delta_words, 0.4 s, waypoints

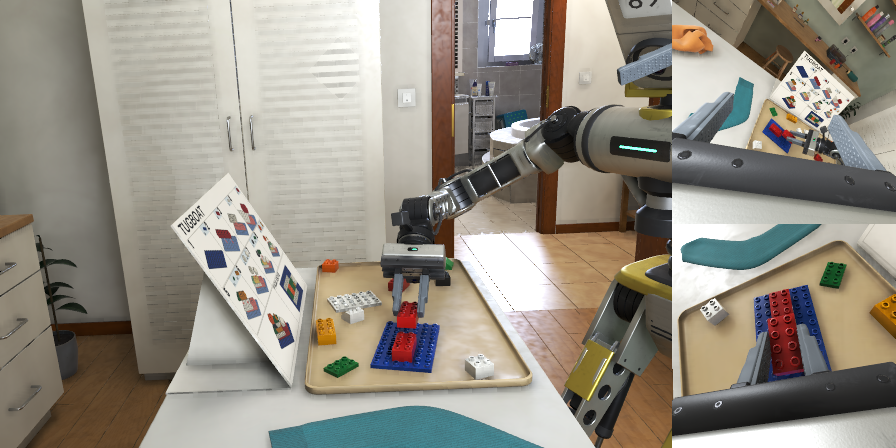R 105 402 919, -19 61 -77, -97 0 25, 30. L 355 48 660, -93 36 7, -9 -42 90, 110. Base. Camera 1263, -1 26 97, 100 5 0

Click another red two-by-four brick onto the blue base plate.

R right 2 down 9 away 2 ccw 1 close 30 L right 0 B500500500
